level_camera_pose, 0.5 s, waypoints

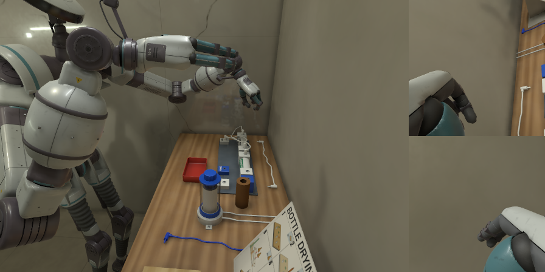R 5 75 603, 63 21 75, 77 -1 -64, 119, tips 21 -14 152, 30 130 154, 6 130 155. L 243 405 1150, 26 95 15, -58 3 81, 13, tips 24 -35 133, 26 -82 135, 9 -54 93. Base. Camera 724, 0 44 90, 100 1 0
R501519401563521575577499436119t500500500i500500500m500500500 L561601537526595515442503581013t500500500i500500500m500500500 B500500500

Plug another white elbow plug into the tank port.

L573615510526596507470501596012
